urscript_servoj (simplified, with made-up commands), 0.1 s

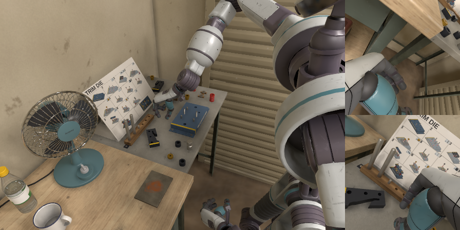R joints -56 126 28 125 21 -46 108, 575 -277 950, 6 0 -100, 100 1 6, 10, tips 22 37 153, 24 80 155, 8 54 92. L joints -16 49 -38 125 36 -23 77, 220 25 778, -20 -90 -39, -87 -2 49, 40, tips 21 -27 153, 30 -88 155, 6 -88 154. Torso joints 559. Base. Camera 211 596 1695, 26 -74 -62, -95 -31 -4
right: servoj([-0.9836, 2.2036, 0.4917, 2.1824, 0.3650, -0.8077, 1.8776])
right: rq_move(233)
right: set_thumb([0.022, 0.037, 0.153])
right: set_index([0.024, 0.080, 0.155])
right: set_middle([0.008, 0.054, 0.092])
left: servoj([-0.2795, 0.8510, -0.6713, 2.1866, 0.6237, -0.4047, 1.3445])
left: rq_move(168)
left: set_thumb([0.021, -0.027, 0.153])
left: set_index([0.030, -0.088, 0.155])
left: set_middle([0.006, -0.088, 0.154])
set_torso([0.559])
set_base([0.000, 0.000, 0.0000])

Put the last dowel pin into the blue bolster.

right: servoj([-1.0270, 2.3157, 0.5491, 2.0650, 0.4604, -0.7680, 1.8900])
right: rq_move(234)
left: servoj([-0.2785, 0.8524, -0.6723, 2.1863, 0.6257, -0.4031, 1.3440])
set_base([0.000, 0.000, 0.0002])
